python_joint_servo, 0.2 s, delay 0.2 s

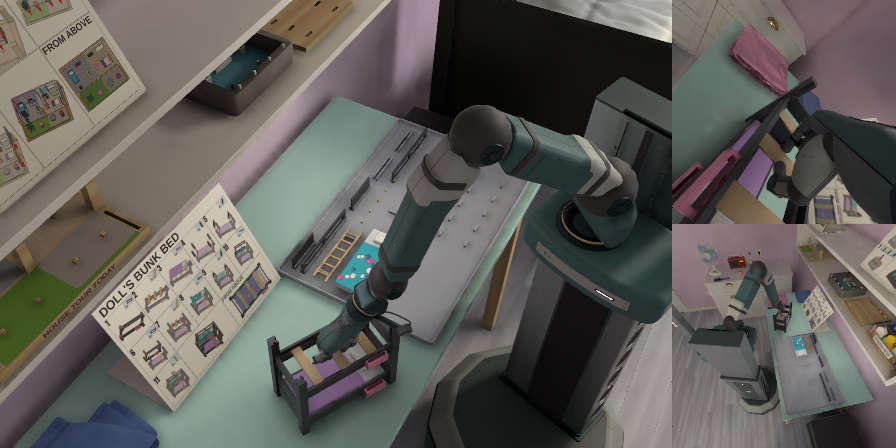R joints 27 48 114 -19 -20, 530 -240 141, -8 -19 -98, 98 -21 -4, 8, tips 18 30 107, 18 63 108, 6 44 63. Torso joints 757. Base. Camera 1101 387 1508, -45 -49 -75, -73 69 -1
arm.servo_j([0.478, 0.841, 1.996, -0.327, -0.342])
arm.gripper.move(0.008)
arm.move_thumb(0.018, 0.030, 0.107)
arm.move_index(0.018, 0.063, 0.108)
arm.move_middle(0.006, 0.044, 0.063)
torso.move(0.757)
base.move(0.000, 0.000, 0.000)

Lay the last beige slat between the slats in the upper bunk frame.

arm.servo_j([0.478, 0.844, 1.995, -0.331, -0.342])
arm.gripper.move(0.014)
arm.move_thumb(0.017, 0.025, 0.107)
arm.move_index(0.018, 0.067, 0.108)
